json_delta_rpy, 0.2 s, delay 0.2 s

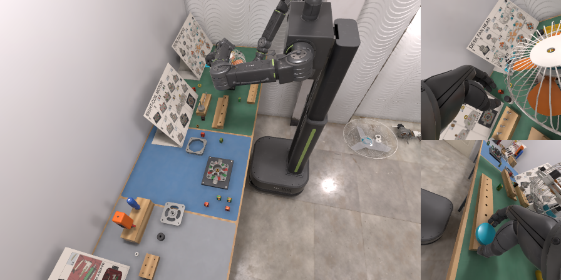R 266 -303 32, -1 1 -100, 43 90 1, 54, tips 12 6 105, 20 73 106, 5 72 105, -8 34 55, -18 33 50. L 512 -111 229, 8 1 -100, -88 46 -7, 22, tips 12 -21 105, 20 -56 106, 6 -56 105, -9 -34 55, -18 -33 50. Base. Camera 174 1001 1127, 21 -53 -82, -97 -23 -9

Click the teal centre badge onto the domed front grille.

{"right": {"grip": 0.52, "thumb": {"thumb_x": 0.0, "thumb_y": 2.1, "thumb_z": 0.0}, "index": {"index_x": 0.0, "index_y": -2.3, "index_z": 0.0}, "middle": {"middle_x": 0.0, "middle_y": -2.5, "middle_z": 0.0}}}
